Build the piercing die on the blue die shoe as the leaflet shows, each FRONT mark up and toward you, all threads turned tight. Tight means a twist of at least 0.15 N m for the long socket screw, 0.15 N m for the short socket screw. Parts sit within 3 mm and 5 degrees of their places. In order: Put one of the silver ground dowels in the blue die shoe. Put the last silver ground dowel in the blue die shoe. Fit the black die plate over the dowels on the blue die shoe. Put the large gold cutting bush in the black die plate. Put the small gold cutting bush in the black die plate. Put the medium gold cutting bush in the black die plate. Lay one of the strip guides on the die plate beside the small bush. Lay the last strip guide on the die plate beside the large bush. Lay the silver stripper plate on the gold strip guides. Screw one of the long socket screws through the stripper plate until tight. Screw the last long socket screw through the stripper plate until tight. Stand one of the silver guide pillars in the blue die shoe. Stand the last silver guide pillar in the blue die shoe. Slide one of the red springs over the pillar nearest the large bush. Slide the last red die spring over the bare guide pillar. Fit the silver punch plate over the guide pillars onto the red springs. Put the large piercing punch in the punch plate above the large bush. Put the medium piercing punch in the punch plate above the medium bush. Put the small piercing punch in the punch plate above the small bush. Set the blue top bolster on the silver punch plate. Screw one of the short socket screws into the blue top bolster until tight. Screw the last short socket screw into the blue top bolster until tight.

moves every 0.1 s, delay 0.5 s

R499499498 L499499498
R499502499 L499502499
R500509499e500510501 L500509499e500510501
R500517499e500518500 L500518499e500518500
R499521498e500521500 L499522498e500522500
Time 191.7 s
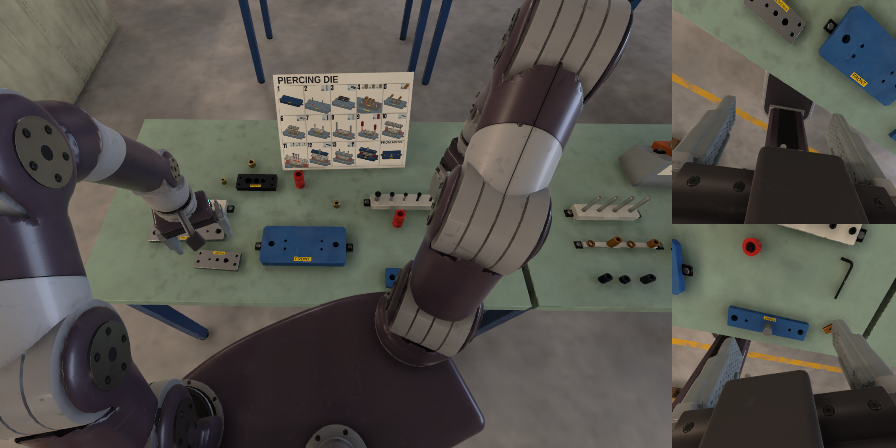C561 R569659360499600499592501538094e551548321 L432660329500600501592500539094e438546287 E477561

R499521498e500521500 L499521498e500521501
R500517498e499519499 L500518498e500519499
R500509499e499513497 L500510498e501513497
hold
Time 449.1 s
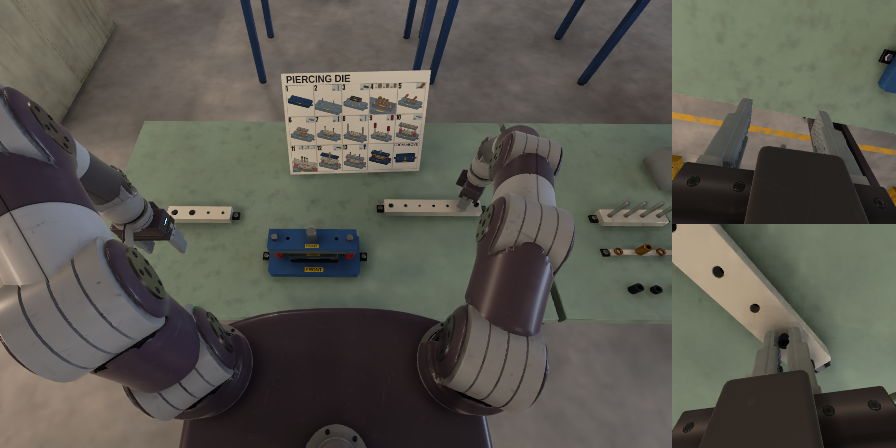C561 R596711381500600499551501586011e577606335 L405673330500600500600500501063e426557299 E499561

R495469497500497500500
R488464495500493500500
R475460491500484500500
R461460487499475501500
R453464485499471501500
R449469483499471500500
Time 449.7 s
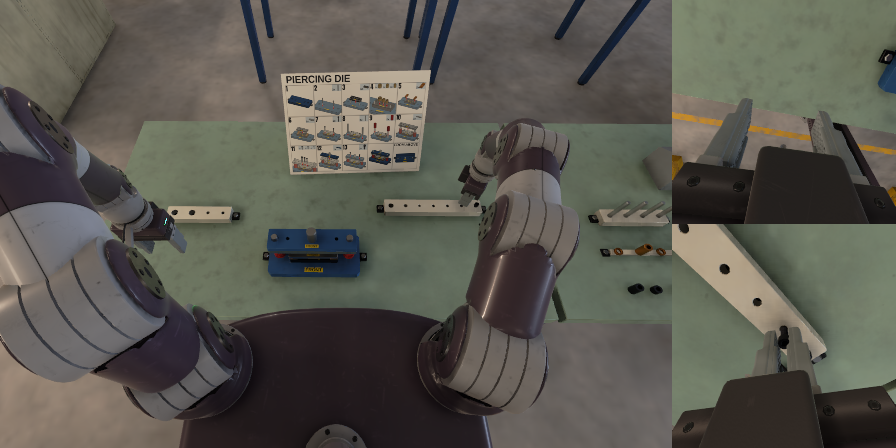C561 R596705381500600500551501586011e576601335 L405673330500600500600500501063e426557299 E499561

R447473482499472500500
R445476482499472501500
R445480482499472501500
R444482481499471501500
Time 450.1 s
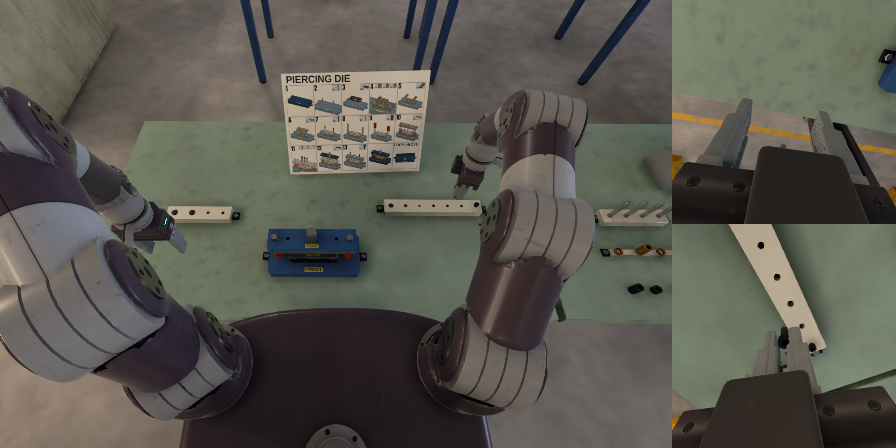C561 R583688377500600500524500597011e570583332 L405673330500600500600500501063e426557299 E499561

R443484481499472501500
R443485481499472501500
R443487481499472501500
R442489480499471501500
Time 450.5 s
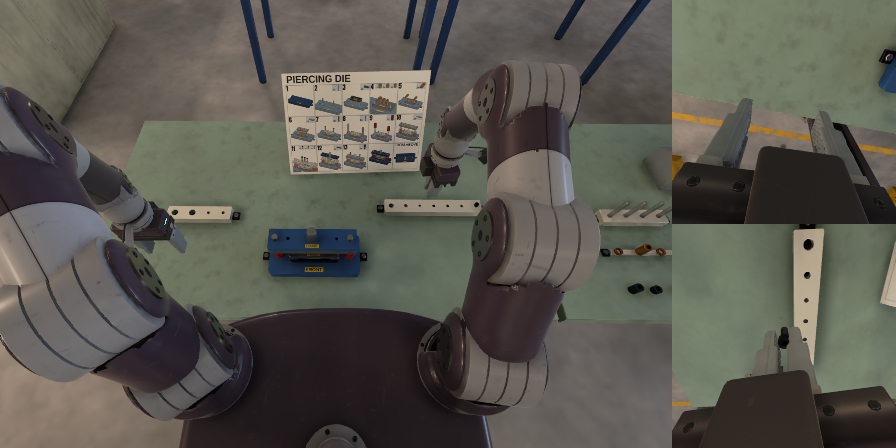C561 R560677370501600500481500598011e556568326 L405673330500600500600500501063e427557299 E499561

R442491480500471501500
R441493481500471501500
R441495480499471501500
R442498480499470501500
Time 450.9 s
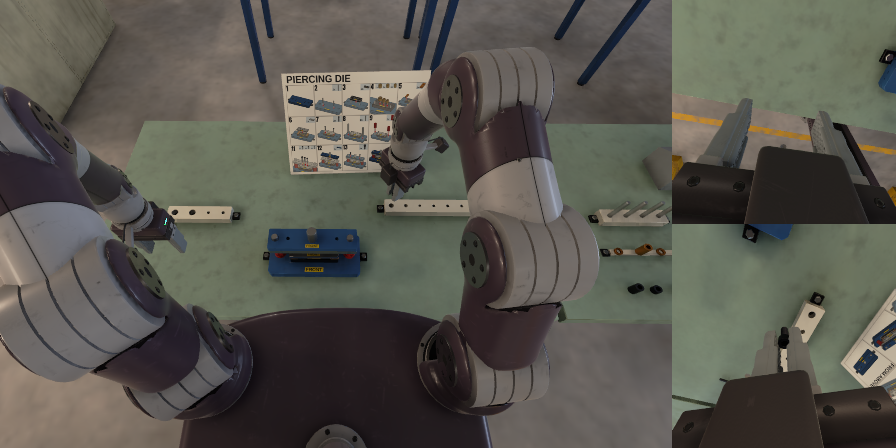C561 R535670363501600500442500582011e542560319 L405673330500600500600500501063e427557299 E499561

R442502481500469501500
R443507481500468501500
R446515481499467501500
R452523483500469501500
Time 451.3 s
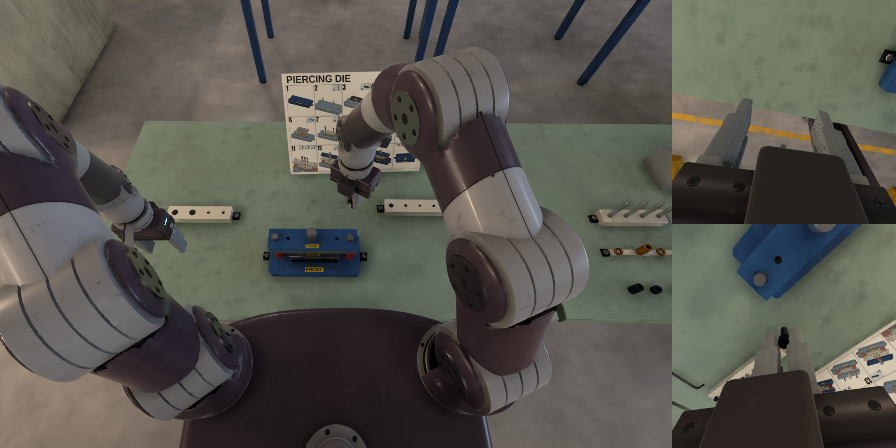C561 R509667355501600500413501549011e528557313 L405673330500600500600500501063e427557299 E499561

R469528489500479501500
R486528494500491502500
R496517497500497502500
hold
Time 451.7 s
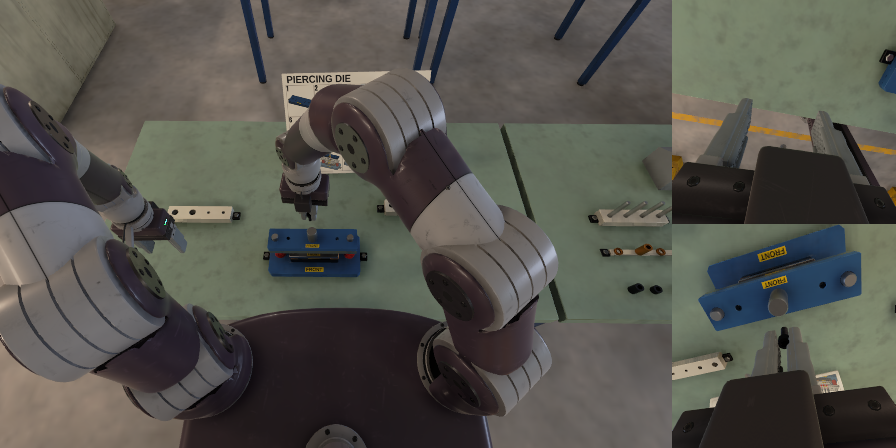C561 R484669347501600500400501504011e514560309 L405673330500600500600500501063e427557299 E499561

hold
hold
hold
hold
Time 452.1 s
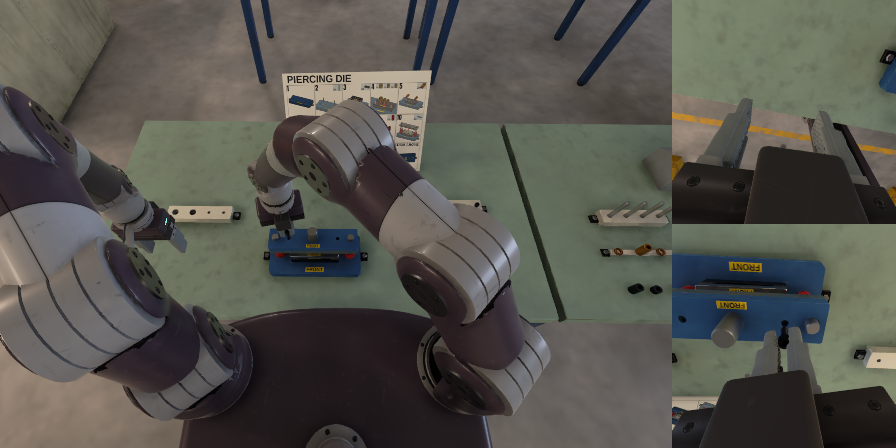C561 R473681343501600500402501478011e504570310 L406673330500600500600500501063e428557299 E499561

R501505500
R501509501501500500500
R500508501
R500506499
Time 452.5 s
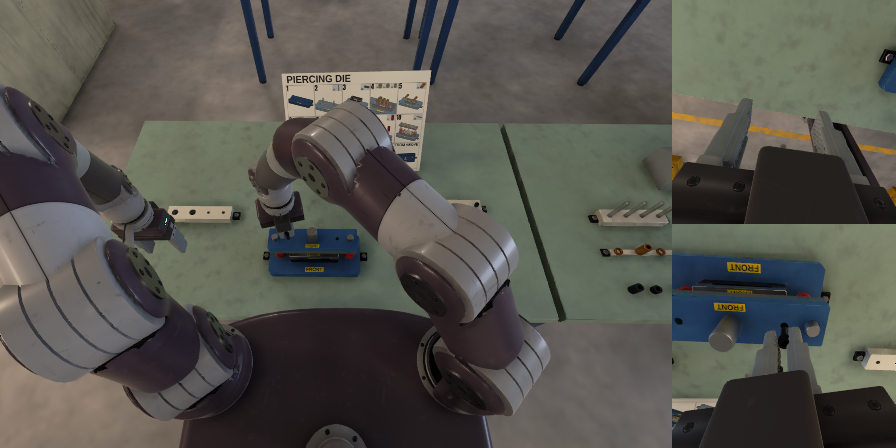C561 R472681343500600500403500478011e503571310 L406673330500600500600500501063e427557299 E499561

R501503499
hold
hold
hold
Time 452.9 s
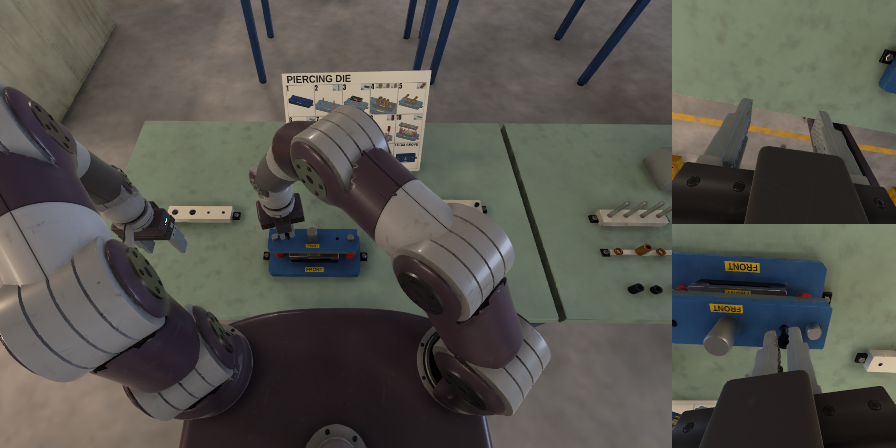C561 R472684344500600500403500478011e503572311 L406673330500600500600500501063e427557299 E499561

hold
hold
R502499498
hold
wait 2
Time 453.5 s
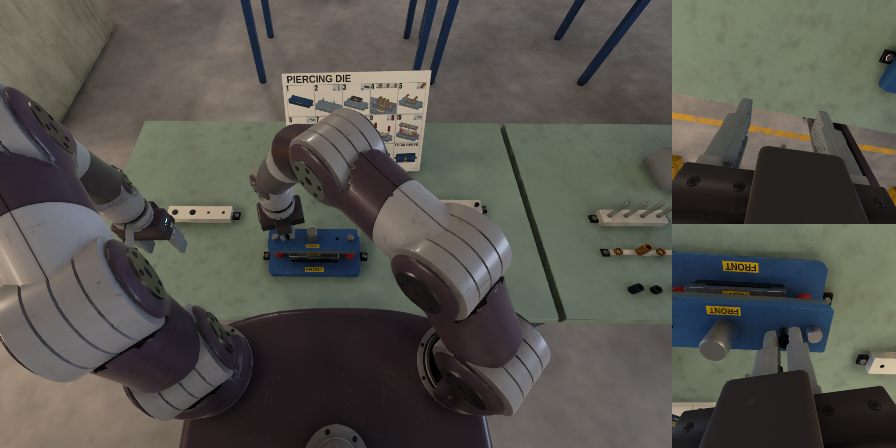C561 R472685344500600501403500478011e502574311 L406673330500600500600500501063e427557299 E499561

R501506499
R501512499
R501508499
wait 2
R501501499500525500500
